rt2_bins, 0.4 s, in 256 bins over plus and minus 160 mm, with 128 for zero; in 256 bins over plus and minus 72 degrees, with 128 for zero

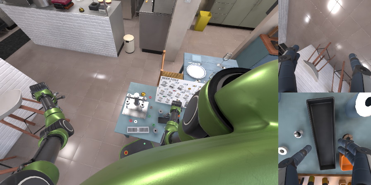R 217 -403 817, 2 -2 -100, 87 -49 3, 69, tips 0 -44 145, 12 43 147, -12 43 147. L 688 442 1044, 45 16 -88, -89 4 -45, 126, tips 0 75 145, 12 -74 147, -12 -74 147. Base. Head -23 60. Camera 95 -26 1819, 46 -20 -87, -40 -92 0

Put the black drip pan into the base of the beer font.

0 128 128 123 128 128 128 115 128 128 128 128 128 128 128 128 128 128 128 128 128 128 128 0 128 128 128 128 128 128 128 128 128 128 128 128 128 128
